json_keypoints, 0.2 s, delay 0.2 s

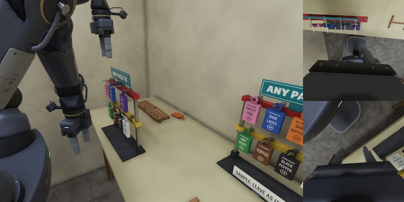R 292 2 198, -1 0 -100, 58 82 0, 60. L 452 120 497, 0 0 -100, 0 -100 0, 60. Base. Camera 287 -540 559, 45 81 -38, 87 -49 -2
{"right": {"points": [292.3, 1.5, 318.0, 268.6, -31.0, 198.1, 314.7, 34.4, 198.0]}, "left": {"points": [451.9, 119.9, 616.8, 451.8, 79.8, 496.8, 451.7, 160.1, 496.9]}, "base": [0.0, 0.0, 0.000]}

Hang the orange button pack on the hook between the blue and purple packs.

{"right": {"points": [292.8, 1.2, 317.6, 268.9, -31.2, 197.6, 315.0, 34.2, 197.5]}, "left": {"points": [452.7, 119.4, 616.7, 452.5, 79.4, 496.6, 452.4, 159.7, 496.8]}, "base": [90.9, -51.2, -0.001]}
